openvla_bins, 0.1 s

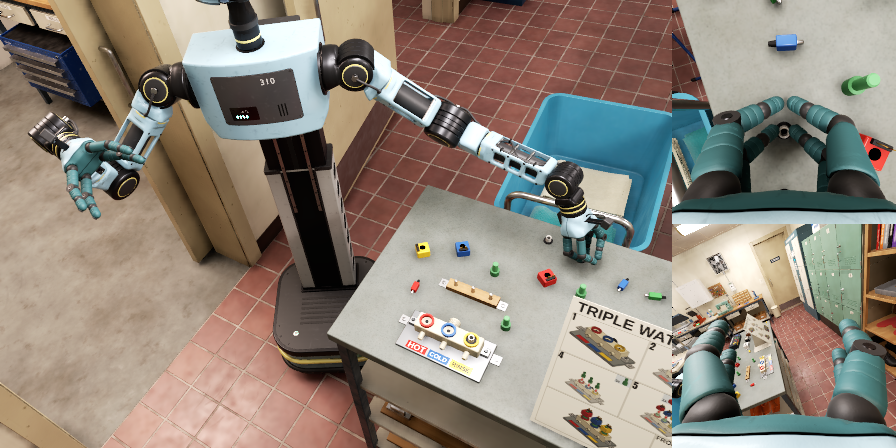R -423 -80 1054, 74 49 -47, -60 80 -11, 112, tips 19 -66 131, 19 66 131, -19 66 131, -19 -66 131. L 619 79 1375, 43 81 39, -75 57 -35, 2, tips 19 10 130, 19 -8 129, -19 -13 131, -19 13 131. Base. Camera 2080, -15 -65 -75

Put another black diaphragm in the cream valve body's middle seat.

128 128 128 128 128 128 255 128 128 128 128 128 128 128 128 128 128 128 128 118 126 118 129 131 131 20 128 128 129 128 127 129 128 127 129 128 129 129 128 128 128
